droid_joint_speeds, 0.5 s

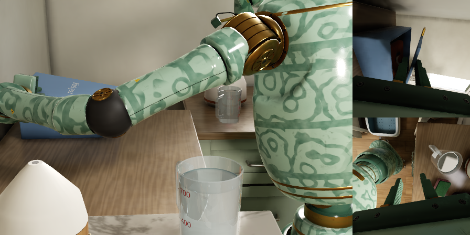R joints 103 32 -77 127 142 -124 73, 372 -99 149, 0 0 -100, 91 -42 0, 40. L joints 45 65 -30 68 164 -63 13, 618 442 120, 70 -69 -18, 3 -22 97, 17. Torso joints 252. Base. Camera -543 1049 460, 69 -66 -31, -69 -72 0

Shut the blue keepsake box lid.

[0.00, 0.00, 0.00, 0.00, 0.00, 0.00, 0.00, 0.64, -0.07, -0.04, 0.11, 0.01, -0.07, 0.01, 0.07, 0.84, -0.001, 0.000, 0.000, 0.000]
